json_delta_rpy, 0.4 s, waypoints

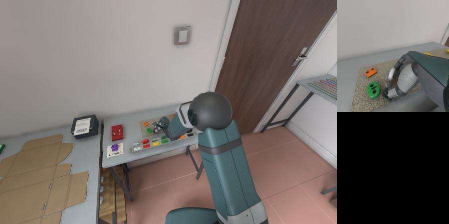R 579 330 10, 16 67 -73, 97 -23 0, 30, tips 16 16 107, 16 78 108, 6 43 73. Base. Head 7 44. Camera 22 183 683, 71 9 -69, 12 -99 0

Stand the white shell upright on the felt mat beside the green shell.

{"arm": {"position": {"x": -1.0, "y": -3.2, "z": 7.2}, "rotation": {"roll": -27.0, "pitch": 5.9, "yaw": 21.7}, "thumb": {"thumb_x": 0.3, "thumb_y": 0.1, "thumb_z": 0.3}, "index": {"index_x": -0.1, "index_y": 0.2, "index_z": 0.0}, "middle": {"middle_x": 0.0, "middle_y": 0.0, "middle_z": 1.4}}}
